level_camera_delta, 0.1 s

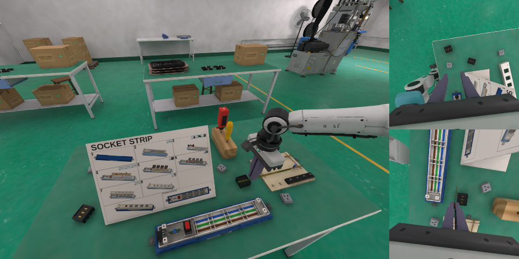R 228 484 331, 0 100 1, -25 -1 97, 5. L -397 281 103, 0 100 0, -25 0 97, 40. Base. Camera 1388, 0 61 79, 100 0 0

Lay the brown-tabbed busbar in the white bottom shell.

R461500466499500500495 L500500500 B500500500
